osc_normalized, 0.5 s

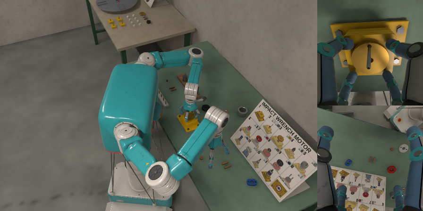R 398 -303 335, 0 0 -100, 0 100 0, 126, tips 0 -73 123, 72 0 123, 0 72 123, -72 0 123. L 317 127 60, 1 1 -100, 95 -31 1, 67, tips 0 40 123, 41 0 123, 0 -41 123, -40 0 123. Base. Camera 273 -983 1329, -8 68 -73, 99 10 -2

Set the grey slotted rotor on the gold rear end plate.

[0.000, 0.000, 0.000, 0.000, 0.000, 0.000, -1.00, 0.000, 0.000, 0.000, 0.000, 0.000, 0.000, 0.000, 0.000, 0.000, 0.000, 0.000, 0.000, 0.033, 0.051, 0.424, -0.002, -0.002, -0.028, -0.06, 0.000, 0.000, 0.000, -0.011, 0.000, 0.000, 0.000, 0.009, -0.005, 0.008, 0.000, -0.001, 0.000, 0.000, 0.000]
